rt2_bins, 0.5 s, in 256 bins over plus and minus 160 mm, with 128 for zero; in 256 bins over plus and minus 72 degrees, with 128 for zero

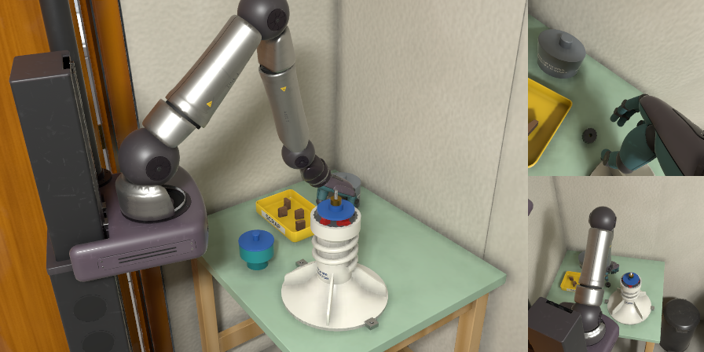R 506 135 751, -2 -1 -100, 99 15 -2, 46, tips 15 17 124, 24 77 126, 7 78 125, -10 40 66, -21 39 60. Base. Camera -4 -1044 1577, 24 84 -48, 96 -29 -4

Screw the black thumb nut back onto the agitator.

0 132 133 88 128 127 128 133 128 128 128 128 128 128 128 128 128 128 128 128 128 128 128 128 128 128
